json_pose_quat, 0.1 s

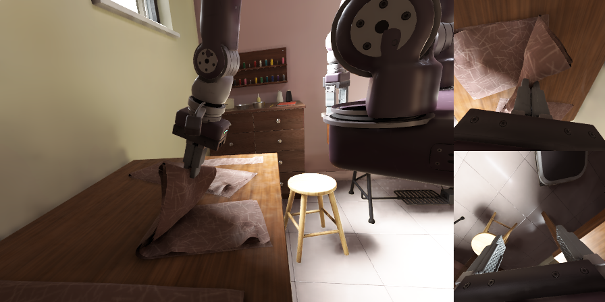R 310 -325 173, 0 0 -100, 0 100 0, 94. L 371 287 135, 38 12 -92, 82 43 39, 6. Camera -38 568 304, 70 -66 -27, -71 -70 -10
{"right": {"position": [0.310, -0.325, 0.173], "rotation": [0.001, 0.000, -1.000, 0.001], "gripper": 0.094}, "left": {"position": [0.371, 0.287, 0.135], "rotation": [0.130, 0.513, 0.835, 0.154], "gripper": 0.006}}

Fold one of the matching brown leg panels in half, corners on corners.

{"left": {"position": [0.343, 0.258, 0.114], "rotation": [0.156, 0.522, 0.822, 0.163], "gripper": 0.007}}
